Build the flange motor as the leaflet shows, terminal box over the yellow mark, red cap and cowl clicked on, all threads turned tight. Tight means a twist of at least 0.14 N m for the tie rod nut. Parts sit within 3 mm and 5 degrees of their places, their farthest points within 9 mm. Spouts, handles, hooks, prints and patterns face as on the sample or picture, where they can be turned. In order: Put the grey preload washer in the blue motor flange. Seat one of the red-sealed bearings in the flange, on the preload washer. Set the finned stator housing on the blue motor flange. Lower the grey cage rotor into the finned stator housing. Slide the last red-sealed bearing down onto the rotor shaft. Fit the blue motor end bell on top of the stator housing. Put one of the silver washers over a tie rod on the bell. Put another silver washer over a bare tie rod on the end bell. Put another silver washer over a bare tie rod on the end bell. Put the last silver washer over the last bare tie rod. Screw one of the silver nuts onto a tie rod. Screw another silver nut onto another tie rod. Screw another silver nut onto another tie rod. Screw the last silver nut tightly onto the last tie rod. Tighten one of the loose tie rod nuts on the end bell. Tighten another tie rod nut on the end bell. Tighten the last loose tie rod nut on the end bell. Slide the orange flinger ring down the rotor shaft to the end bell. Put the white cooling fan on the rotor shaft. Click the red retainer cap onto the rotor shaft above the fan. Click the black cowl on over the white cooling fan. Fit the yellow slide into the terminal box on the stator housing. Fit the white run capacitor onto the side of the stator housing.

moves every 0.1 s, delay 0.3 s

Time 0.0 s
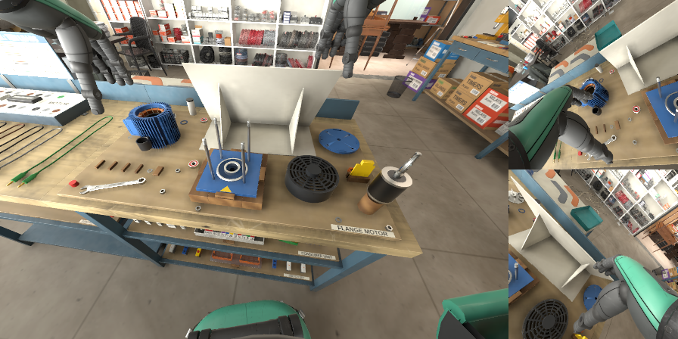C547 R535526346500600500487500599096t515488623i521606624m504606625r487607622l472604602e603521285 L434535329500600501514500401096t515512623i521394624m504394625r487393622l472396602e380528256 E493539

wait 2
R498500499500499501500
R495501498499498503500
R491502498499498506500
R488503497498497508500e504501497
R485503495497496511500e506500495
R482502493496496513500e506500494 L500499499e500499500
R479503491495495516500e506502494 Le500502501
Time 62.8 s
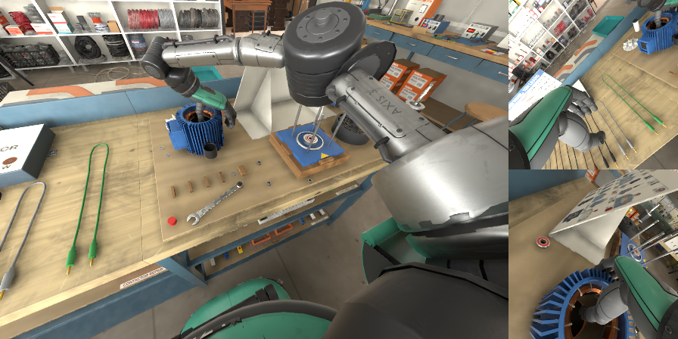C550 R471587367500600500592500539059t515510624i521584625m504585625r488585622l472587609e521523318 L390537269500600500525500403040t515481624i521426626m504425625r488425622l473423609e383530172 E475543

hold
Rt500506500i500495500m500495500r500495500l500495500
R500499500t500511500i500489500m500489500r500489500l500489500
Rt500512500i500488500m500488500r500488500l500489500
Rt500511500i500488500m500488500r500488500l500489500
Rt500510500i500487500m500488500r500488500l500489500
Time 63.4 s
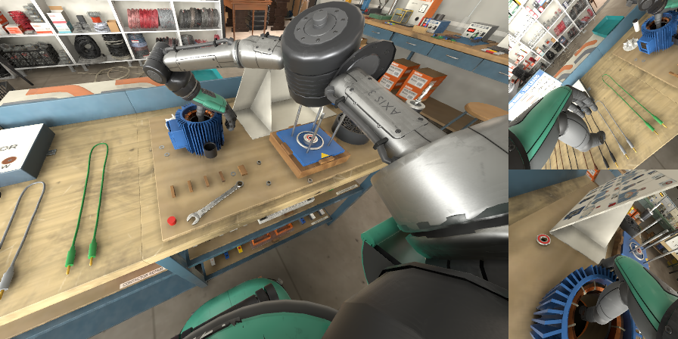C550 R471589367500600500592500539057t515511624i521583625m504583625r488584622l472585609e521522318 L390537269500600500525500403040t515481624i521426626m504425625r488425622l473423609e383530172 E475543

Rt500510500i500500499m500497500r500489500l500489500
Rt501509498i500493498m500497499r500495500l500496500
Rt503531488i499482494m500492496r500495498
Rt506548473i499470489m501485493
Rt508552468i499467487m501483493r501491497
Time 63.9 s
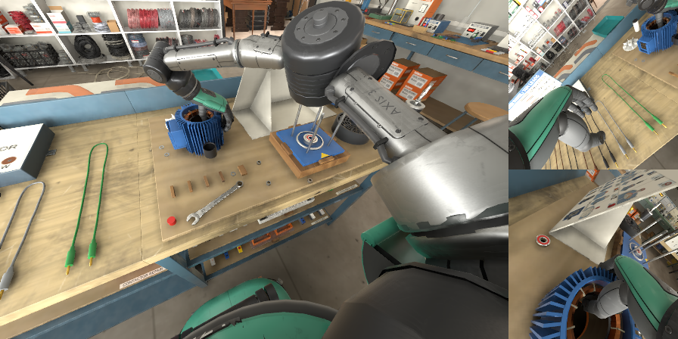C550 R471588367500600500592500539030t515524625i521569626m504569626r488565622l472566610e521522318 L390537269500600500525500403040t515481624i521426626m504425625r488425622l473423609e383530172 E475543

R500498500499500502500t508552468i499465486m501481493l500499500
R501494501498500505500i499465485l500498500
R502489501496500509500r501491497
R502482501495501514500t507552467
R502476501494501516500
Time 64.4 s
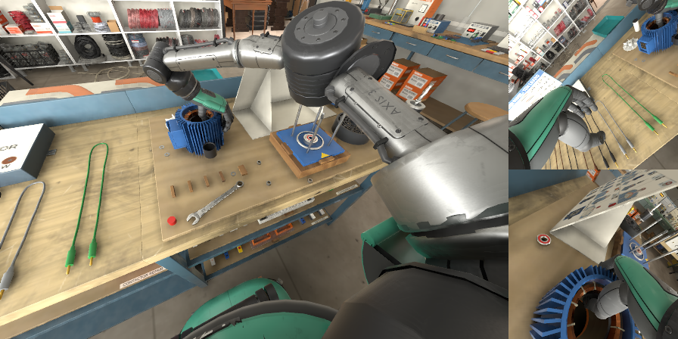C550 R471588367499600499592501540027t516527624i521569626m504569625r487565622l472566610e522522318 L390537269500600500525500403040t515481624i521426626m504425625r488425622l473423609e383530172 E475543

R503475500494501516500t507552468i498467486m500483493
R502473501496500513500
R501470500498500509500
R501471499t505552467i499462485m501479492
R502467498
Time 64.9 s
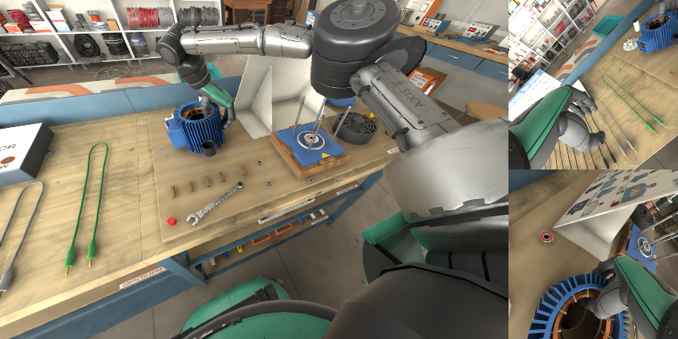C551 R472584366481598491590521538029t518527624i522571626m504571626r488564622l472564610e533519320 L390537269500600500525500403040t515481624i521426626m504425625r488425622l473423609e383530171 E475543

R502473498e507487498
R501481499499500505500
hold
hold
hold
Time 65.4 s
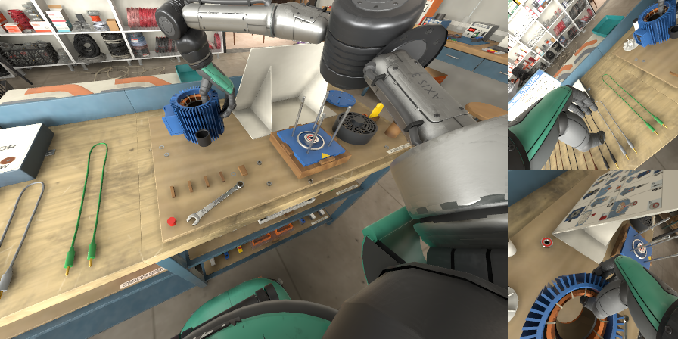C550 R472574367477597490589525538030t521527624i520573626m503571626r488562621l472564610e535515319 L390537269500600500525500403040t515481624i521426626m504425625r488425622l473423609e383530171 E475543

hold
R502489498
R501488497
R501488496
hold
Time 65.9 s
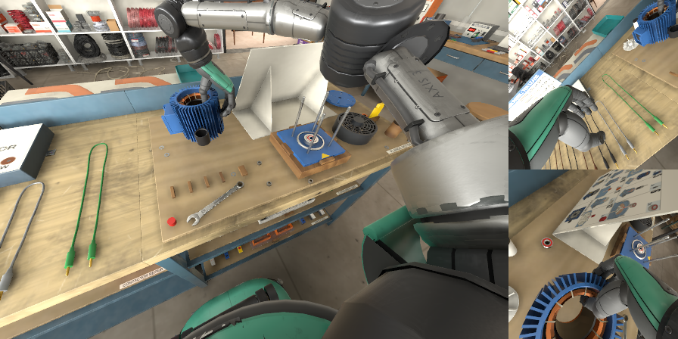C550 R471574367477597489589525538030t521527624i520573626m503571626r488562621l472564610e534515319 L390537269500600500525500403040t515481624i521426626m504425625r488425622l473423609e383530171 E475543

hold
hold
R504487497499498505500
R506482494499495505500
R510474490499490507500
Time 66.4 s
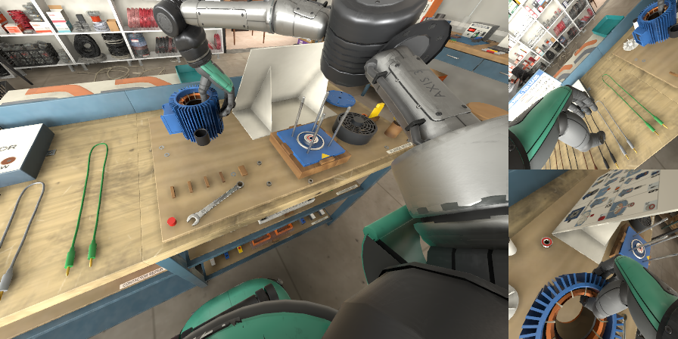C550 R471574366477597489589525538030t521527624i520573626m503571626r488562621l472564610e534515319 L390537269500600500525500403040t515481624i521426626m504425625r488425622l473423609e383530171 E475543

R514468485499486508500
R518463483499483507500
R519461482498481507500
R519461482498481506500
R519462484499481506500e533488494
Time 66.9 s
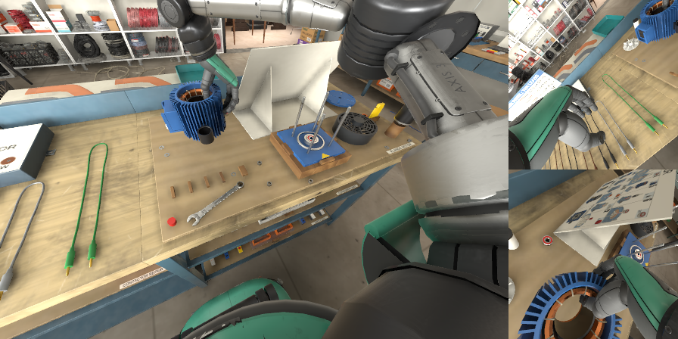C550 R475568363477596485583527549029t523528624i520574626m503571626r488561621l472564610e542511319 L390537269500600500525500403040t515481624i521426626m504425625r488425622l473423609e383530171 E475543

R520464486499481505500e531490493
R521465488498481505500e531492492
R523468491498481505500e530495492
R524470493498481505500
R526473496498481505500
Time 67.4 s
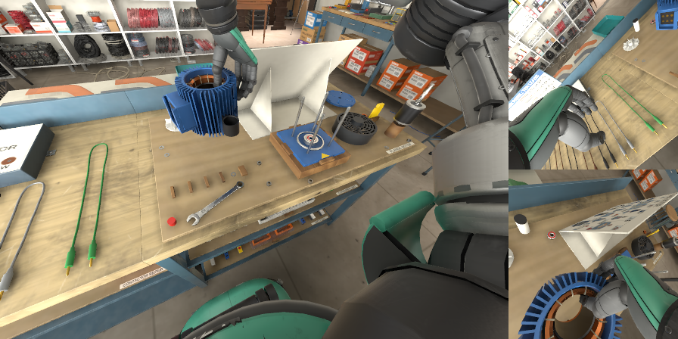C550 R484554355482596478561529574029t522528624i520573626m503571626r488561621l472564610e559505317 L390537269500600500525500403040t515481624i521426626m504425625r488425622l473423609e383530172 E475543

R527474499497481505500
R529476502497481504500
R530479504497481504500
R531481506496481503500
R533483509496481503500e521507491
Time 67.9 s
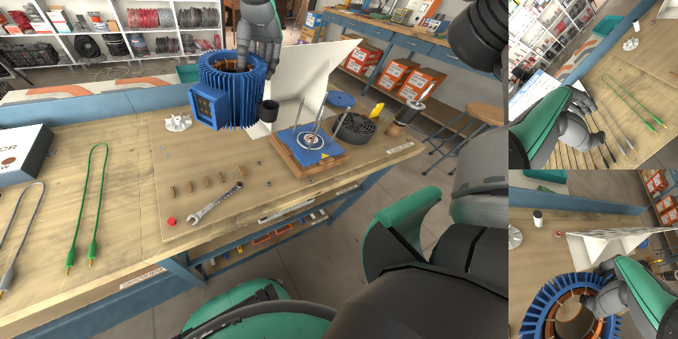C550 R499542353489596473528529591029t522528624i520573626m503571626r488561621l472564610e577506312 L390537269500600500525500403040t515481624i521426626m504425625r488425622l473423609e383530172 E475543

R533484511496481503500e519507491
R534485511497482502500e517508492
R534486511497482502500e514508493
R534486511496481502500e511506494
R533486511496481501500e508505495
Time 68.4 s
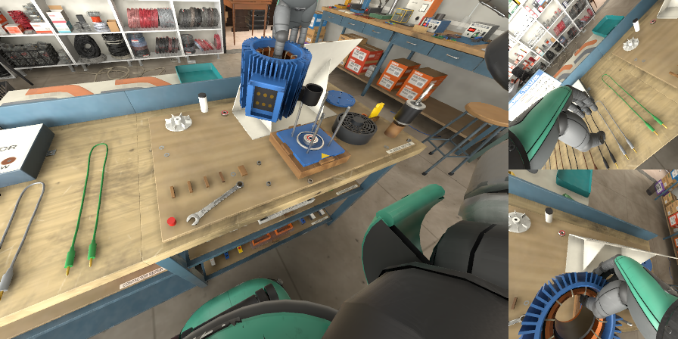C550 R514538358497596471498529596029t522527624i520573626m503571626r488561621l472564610e588510308 L390537269500600500525500403040t515481624i521426626m504425625r488425622l473423609e383530172 E475543

R533485511495481500500e502499498
R532486510495481500500
R530486509495483500500
R523489507496486500500
R515493504496490499500
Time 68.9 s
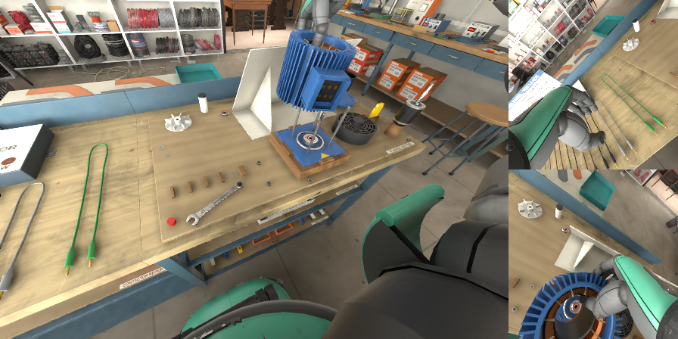C550 R534535365507596472463529588029t522527624i520573626m503571626r488561621l472564610e596516303 L390537269500600500525500403040t515481624i521426626m504425625r488425622l473423609e382530172 E475543

R507498501
R501500498
R499498497
hold
hold
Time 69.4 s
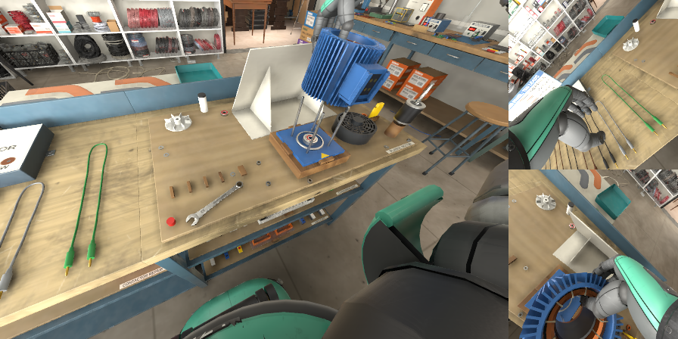C550 R543535369511596473447528580030t521527624i520573626m503571626r488562621l472564610e598518302 L390537269500600500525500403040t515481624i521426626m504425625r488425622l473423609e382530171 E475543

R499491498495500497500
hold
R498491498494500496500
hold
hold
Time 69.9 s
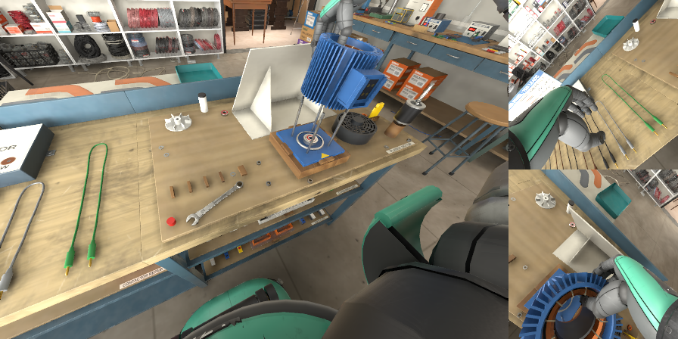C550 R544537369511596473447529580030t522527624i520573626m503571626r488562621l472564610e598518302 L390537269500600500525500403040t515481624i521426626m504425625r488425622l473423609e382530172 E475543

hold
hold
R499492497
R499493497495500497500
hold
hold
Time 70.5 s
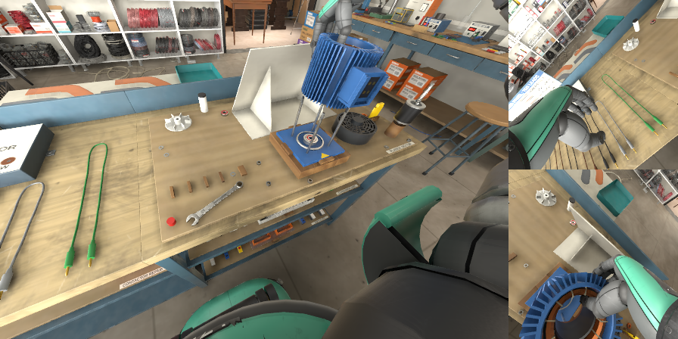C550 R544537369513595472448531579030t522527624i520573626m503571626r488562621l472564610e597518302 L390537269500600500525500403040t515481624i521426626m504425625r488425622l473423609e382530171 E475543

R499491497
hold
R499492497496499498500
R498493497497498496500
R498494497497497495500
R498494497497497495500
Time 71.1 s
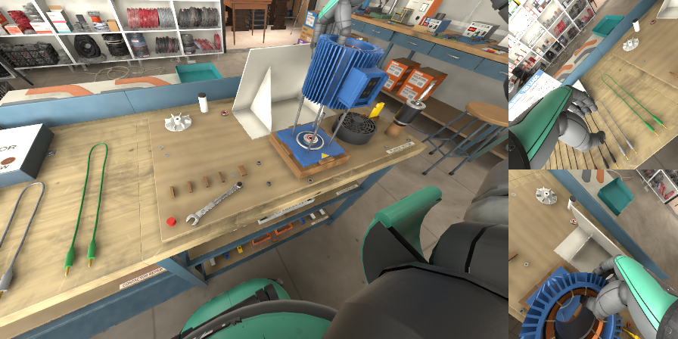C550 R544537368514595471448532579030t522528624i520573626m503571626r488562621l472564610e597518303 L390537269500600500525500403040t515481624i521426626m504425625r488425622l473423609e382530171 E475543

R498494498497498496500
hold
hold
hold
R499494498495499497500
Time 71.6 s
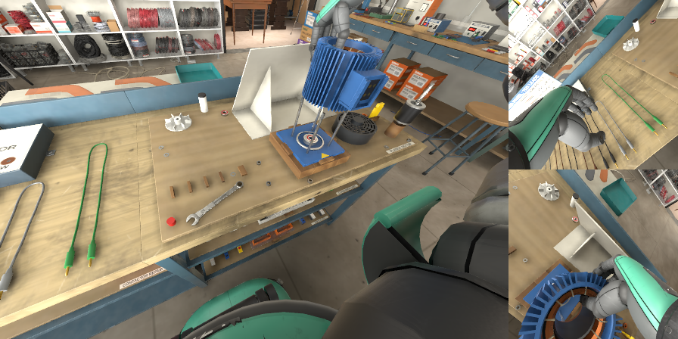C550 R544538368520594474446533577029t522528624i520574626m503571626r488561621l472564610e597518303 L390537269500600500525500403040t515481624i521426626m504425625r488425622l473423609e382530172 E475543

R499497499495498497500
R499500499
R499501499
R499502498
R499500498
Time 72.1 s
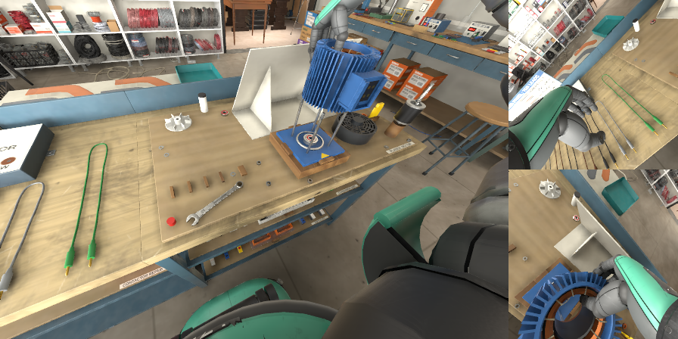C550 R544539369521594473445534576029t522528624i520574626m503571626r488561621l472564610e597518303 L390537269500600500525500403040t515481624i521426626m504425625r488425622l473423609e382530172 E475543

R499496497
hold
hold
hold
hold
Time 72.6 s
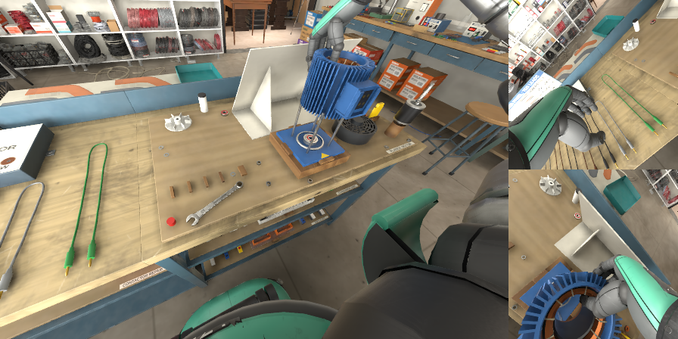C550 R544544369521594473445534576029t522528624i520574626m503571626r488561621l472564610e598520302 L390537269500600500525500403040t515481624i521426626m504425625r488425622l473423609e382530171 E475543

R499496498
R499501498
R499510498
R498515498
R499519498
R499519498e505505494
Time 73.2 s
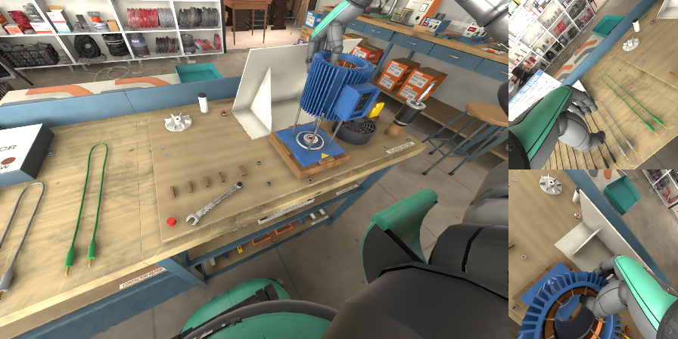C550 R544546369521594473445534576029t522528624i520574626m503571626r488561621l472564610e598520302 L390537269500600500525500403040t515481624i521426626m504425625r488425622l473423609e382530172 E475543

R499520498e504506496
R498519498496500497500e503505496
R498518498e502505498
R498516499e502504498
R498511499e500502499
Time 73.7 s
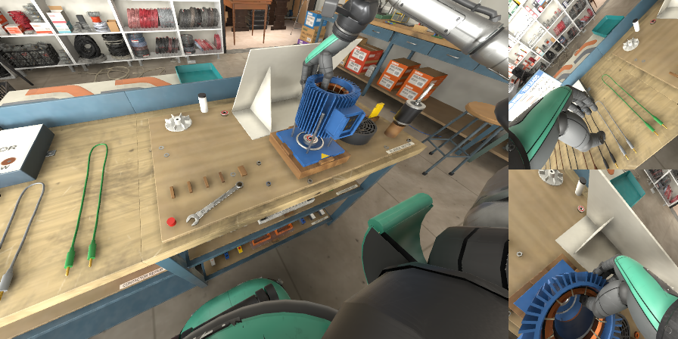C550 R544560369521594474445533576029t523528624i520574626m503571626r488561621l472564610e601525300 L390537269500600500525500403040t515481624i521426626m504425625r488425622l473423609e382530171 E475543

R499504499e500499499
R498497498e500498500
R498493498e499497501
Re499496501
hold
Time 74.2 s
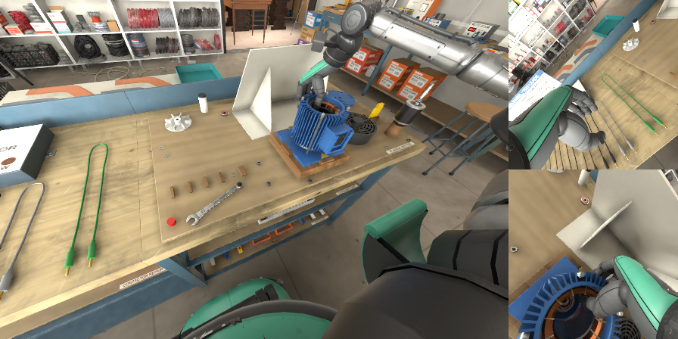C550 R544572369521594474445533576029t523528624i520574626m503571626r488561621l472564610e603528299 L390537269500600500525500403040t515481624i521426626m504425625r488425622l473423609e382530171 E475543

hold
hold
R499494498495499499500
R498497498
R498498498
